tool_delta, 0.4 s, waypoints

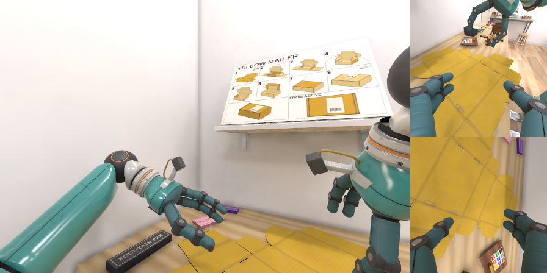R 220 143 258, 5 86 50, 40 -48 78, 90, tips 0 -54 146, 12 53 147, -12 52 147. L 15 161 325, 87 44 -23, -26 1 -97, 90, tips 0 54 146, 12 -53 147, -12 -53 147. Base. Head 31 -2. Camera 1096, 0 -3 100, 100 0 0

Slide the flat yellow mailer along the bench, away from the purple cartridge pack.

R481478520478517561499t500501500i500500500m500500500 L500500500500500500501t500500500i500500500m500500500 B500500500
